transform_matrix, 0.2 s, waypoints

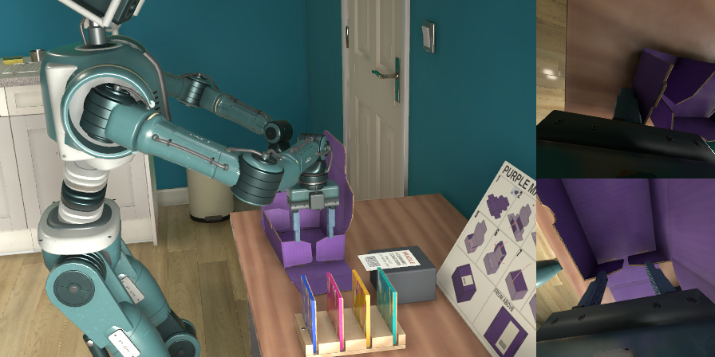R 465 -90 840, -1 1 -100, 100 3 -1, 67. L 448 207 791, 1 -21 -98, 6 -98 21, 0. Base. Camera 152 -1653 1520, 13 94 -32, 99 -15 -5
right matrix: -0.029 1.000 -0.011 0.465 1.000 0.029 0.012 -0.090 0.012 -0.011 -1.000 0.840; gripper: 0.067
left matrix: 0.998 0.056 0.009 0.448 0.057 -0.977 -0.208 0.207 -0.003 0.208 -0.978 0.791; gripper: 0.000
base: 0.000 0.000 0.000

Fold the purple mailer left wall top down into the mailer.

right matrix: -0.030 0.999 -0.029 0.461 1.000 0.030 0.002 -0.093 0.003 -0.029 -1.000 0.822; gripper: 0.069
left matrix: 0.999 0.054 0.007 0.449 0.054 -0.975 -0.217 0.196 -0.004 0.217 -0.976 0.807
